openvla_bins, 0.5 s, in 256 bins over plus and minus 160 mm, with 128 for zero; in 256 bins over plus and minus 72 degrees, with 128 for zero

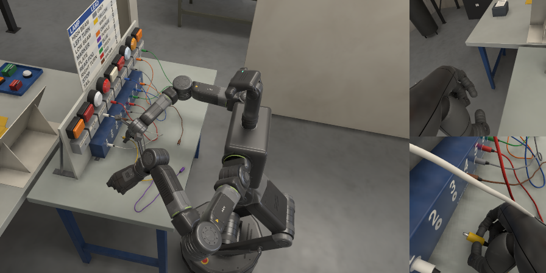R -406 18 1662, -54 64 55, 16 -56 81, 1, tips 18 35 106, 19 57 108, 7 45 62, -11 43 56, -22 42 51. L -306 172 1202, -24 41 88, 87 -32 38, 12, tips 17 -28 106, 18 -66 107, 7 -44 74, -10 -40 66, -22 -39 60. Base. Camera 1299, 8 -68 -73

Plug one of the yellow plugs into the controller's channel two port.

128 127 129 128 128 128 0 128 123 131 127 132 131 128 129 128 128 128 128 128 128 128 128 128 128 128 128 128 33 128 128 128 128 128 128 128 128 128 128 128 128 128 128 128 128 128 128
